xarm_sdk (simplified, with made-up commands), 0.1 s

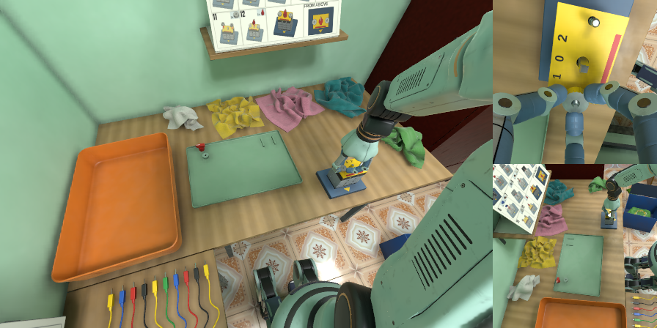R 330 -168 114, 0 0 -100, -97 24 0, 20, tips 0 -17 146, 16 9 146, -16 9 146. Base. Camera 47 197 633, 55 -10 -83, -18 -98 0
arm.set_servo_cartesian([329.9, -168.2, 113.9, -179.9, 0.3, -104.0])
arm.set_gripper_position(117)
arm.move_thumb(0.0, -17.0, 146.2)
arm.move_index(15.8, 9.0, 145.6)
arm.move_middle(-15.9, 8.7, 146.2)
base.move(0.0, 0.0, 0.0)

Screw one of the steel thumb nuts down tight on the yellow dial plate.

arm.set_servo_cartesian([329.9, -168.2, 117.9, -179.9, 0.3, -102.5])
arm.set_gripper_position(33)
arm.move_thumb(0.0, -16.0, 145.2)
arm.move_index(13.8, 9.0, 144.6)
arm.move_middle(-13.9, 7.7, 145.2)
base.move(0.0, 0.1, 0.0)
